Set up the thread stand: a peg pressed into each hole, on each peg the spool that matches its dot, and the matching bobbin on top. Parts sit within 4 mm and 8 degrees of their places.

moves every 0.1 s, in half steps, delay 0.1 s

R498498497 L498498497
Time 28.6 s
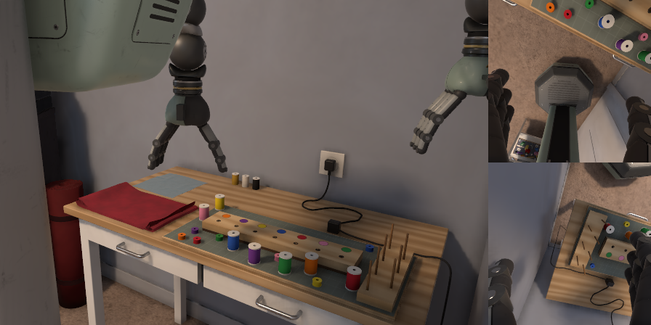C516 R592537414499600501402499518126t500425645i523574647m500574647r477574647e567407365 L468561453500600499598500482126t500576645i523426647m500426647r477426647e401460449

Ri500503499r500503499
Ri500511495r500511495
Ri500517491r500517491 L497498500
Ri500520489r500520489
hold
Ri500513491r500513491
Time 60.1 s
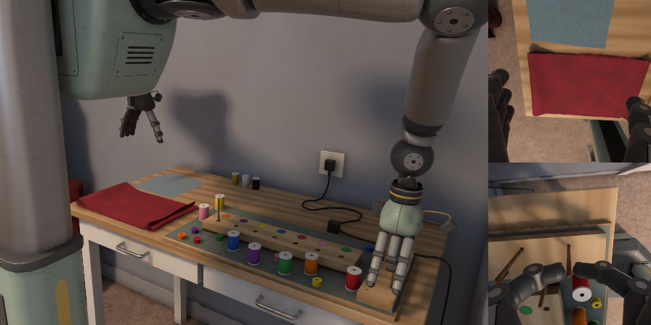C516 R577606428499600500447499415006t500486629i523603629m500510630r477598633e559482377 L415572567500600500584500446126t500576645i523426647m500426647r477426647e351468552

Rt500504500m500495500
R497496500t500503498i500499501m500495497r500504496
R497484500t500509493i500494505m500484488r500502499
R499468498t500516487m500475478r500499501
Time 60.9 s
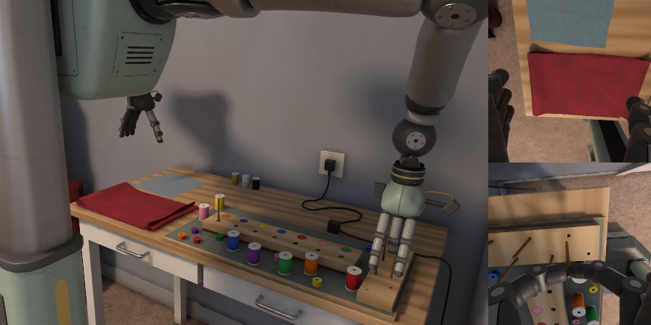C516 R576595429500600500447500415000t500490628i523596635m500507630r477593637e557480372 L415572567500600500584500446126t500576645i523426647m500426647r477426647e351468552

R417492560i500493505m500472476r500493504
R416498561i500494504r500494504
R416498561i500494504r500493504
R416498558
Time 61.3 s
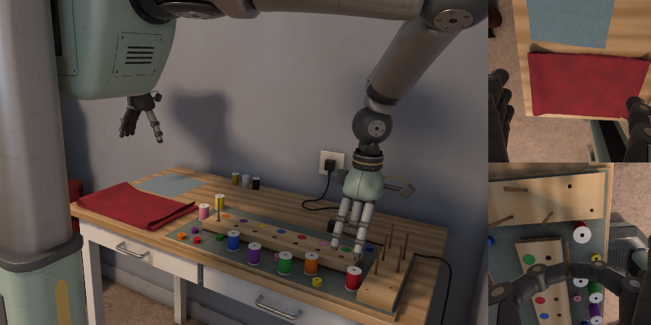C516 R559594442500600500447499415000t500490628i523588640m500507630r477587641e560481379 L415573567500600499584500446126t500576645i523426647m500426647r477426647e351468552

R416498558498500501500
R416500558e516508595
R419500558r500497501e511504598
R417498560498498501500e503514604
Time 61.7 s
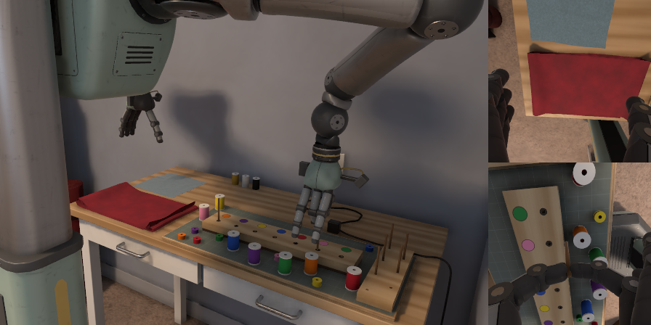C516 R540594456499600499447498415000t500490628i523585642m500507630r477581644e564483396 L415572567500600500584500446126t500576645i523426647m500426647r477426647e351468552

R417500560e497520604
R419500558498500501500e490516607
R417500560
R419502558498500501500
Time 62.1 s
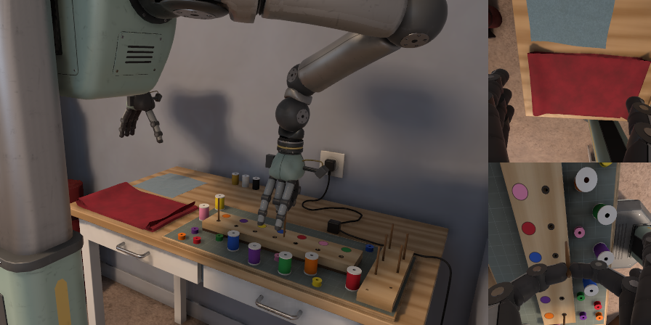C516 R522594470498600497447496415000t500490628i523585643m500507630r477579645e564486418 L415573567500600500584500446126t500576645i523426647m500426647r477426647e351468553

R419504558e467508610
R419504558498500501500
R420504557498500501500
R423508555498500501500
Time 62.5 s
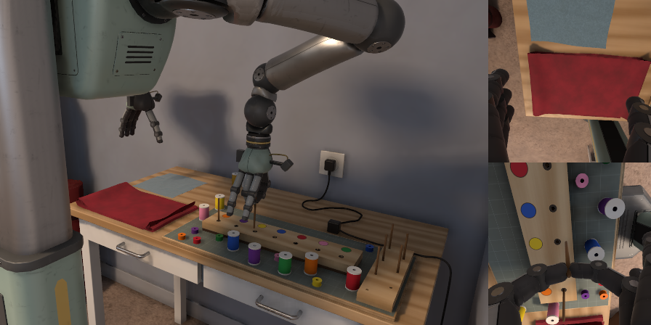C516 R504595483497600495447495415000t500490628i523585643m500507630r477579645e557488442 L415573568500600500584500446126t500576645i523426647m500426647r477426647e351468552

R445512540
R467512523
R486506508
hold
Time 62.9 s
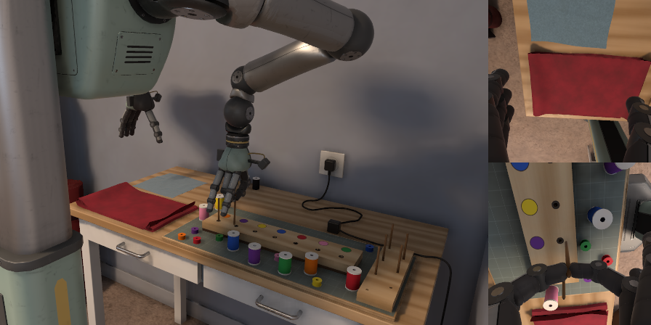C516 R492598491497600495447494415000t500490628i523585643m500507630r477579645e548493456 L415573568500600499584500446126t500576645i523426647m500426647r477426647e351468552

hold
hold
hold
hold
hold
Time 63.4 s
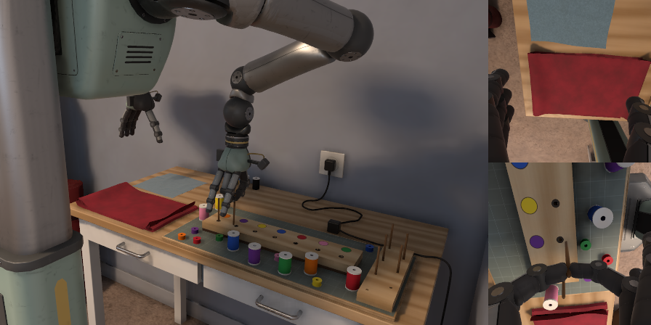C516 R493598491497600495447494415000t500490628i523585643m500507630r477579645e548493456 L415573568500600499584500446126t500576645i523426647m500426647r477426647e351468552

R502500496
hold
hold
hold
R505498503
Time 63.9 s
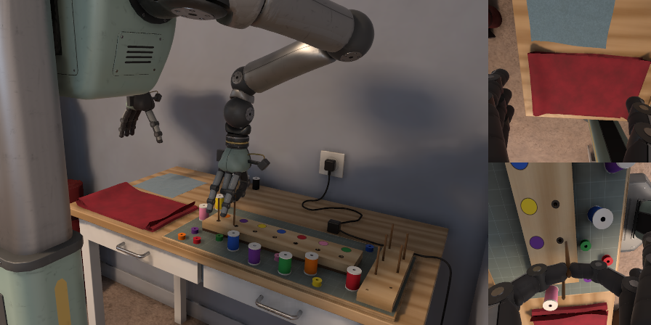C516 R493598491497600495447494415000t500490628i523585643m500507630r477579645e548493456 L415573567500600499584500446126t500576645i523426647m500426647r477426647e351468552

R509500508
R508500507i500501499m500472474r500499500
R504502502
R503502500
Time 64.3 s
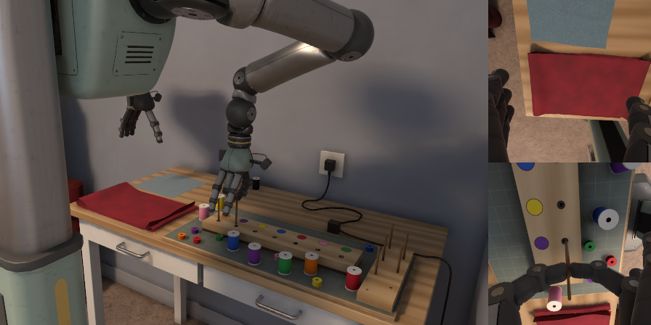C516 R494598493497600495447494415000t500490628i523585642m500507630r477578645e548493456 L415573568500600499584500446126t500576645i523426647m500426647r477426647e351468552

R502504499i500498501
R499510498
R497516500
R497510500i500497501
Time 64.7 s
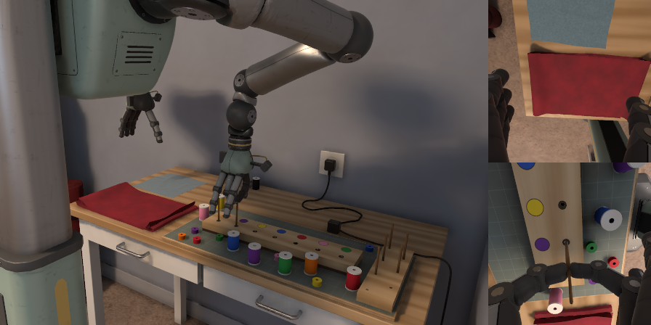C516 R494600493497600495447494415000t500490628i523584643m500507630r477578645e548494456 L415573567500600499584500446126t500576645i523426647m500426647r477426647e351468552

hold
hold
Ri500497501
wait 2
R499504498
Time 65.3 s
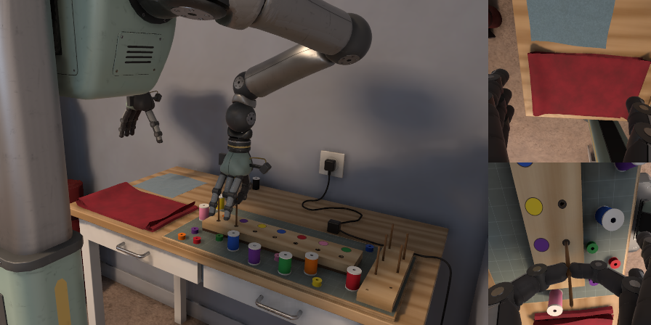C516 R494601493497600495447494415000t500490628i523579644m500507630r477578645e547494457 L415573567500600499584500446126t500576645i523426647m500426647r477426647e351468552

R499508498
R500514497
R500520497
R500520497e495506504
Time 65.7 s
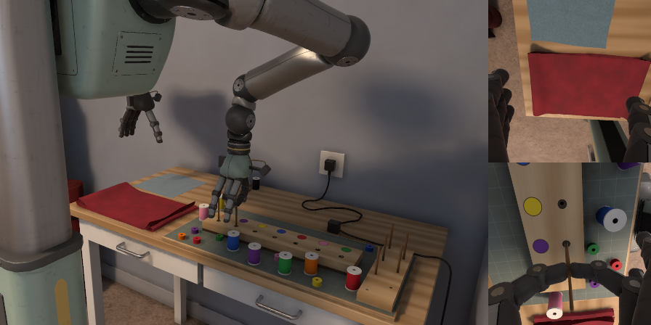C516 R494603493497600495447494415000t500490628i523579644m500507630r477578645e547495457 L415573567500600499584500446126t500576645i523426647m500426647r477426647e351468552

R501520494
R501516494t500517488i500499501
R501514494498500501500
Rt500518487m500472477
